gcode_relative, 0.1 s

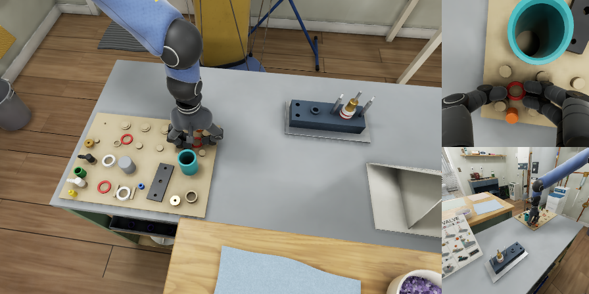R 806 -339 12, 0 0 -100, -30 -95 0, 27, tips 0 -26 158, 15 23 160, -15 24 160. Base. Camera 1214 -357 704, -47 11 -88, 26 96 -2

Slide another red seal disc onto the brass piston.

G91 G1 X0.1 Y-0.3 Z3.6 A0.0 B0.0 C0.0 S12.3
M100 (thumb) 0.0 -1.0 0.6
